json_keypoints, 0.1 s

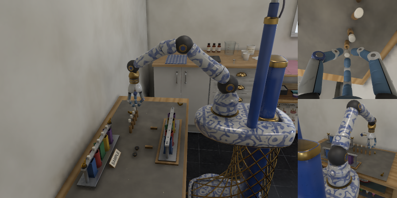R 601 -18 989, 0 -1 -100, 97 -26 0, 22, tips 0 -20 146, 16 9 146, -16 9 146. Base. Camera 271 1263 1681, 17 -88 -45, -98 -17 -4
{"arm": {"points": [601.4, -17.1, 1108.7, 581.1, -12.3, 988.6, 621.6, -23.1, 988.7], "thumb": [0.0, -20.2, 146.0], "index": [15.9, 9.3, 145.8], "middle": [-15.8, 9.2, 145.7]}, "base": [0.0, 0.0, 0.000]}

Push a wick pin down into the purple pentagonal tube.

{"arm": {"points": [601.2, -17.7, 1105.9, 578.9, -12.2, 985.9, 623.8, -24.3, 986.0], "thumb": [0.0, -21.3, 147.2], "index": [18.3, 10.4, 146.7], "middle": [-18.3, 10.9, 146.8]}}
